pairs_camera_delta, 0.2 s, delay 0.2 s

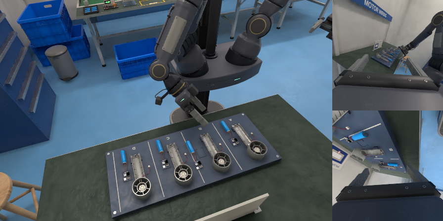R 133 15 673, 69 68 23, 12 -42 90, 110. L 570 -255 649, -75 55 -37, -66 -64 38, 110. Base. Camera 575, -6 -69 -72

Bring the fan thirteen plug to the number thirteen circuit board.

R: position x=+48 y=+17 z=-15 rotation rx=-16.9 ry=-35.0 rz=-2.5 | L: position x=+0 y=+0 z=+0 rotation rx=+0.0 ry=+0.1 rz=+0.0 | base forward=+0 left=+0 turn_left=+0.0
